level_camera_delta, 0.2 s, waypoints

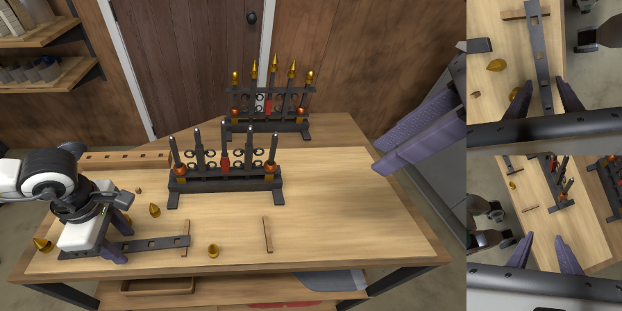R 238 242 236, -30 94 16, 46 0 89, 47. L -251 499 196, 4 100 0, 9 0 -100, 52. Base. Head -3 46. Camera 533, 0 72 70, 100 0 0

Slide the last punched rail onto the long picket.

R500500500 L500500500500500500460 B500500500 E501500
